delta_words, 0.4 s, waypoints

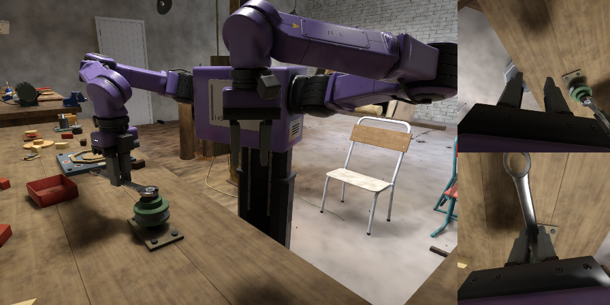R -264 268 633, 0 100 0, 56 0 83, 19. L 37 163 480, 0 100 0, -100 0 -3, 40. Base. Camera 379, 0 30 95, 100 1 0

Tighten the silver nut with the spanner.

R right 14 away 17 cw 12 close 18 L right 0 B500500500
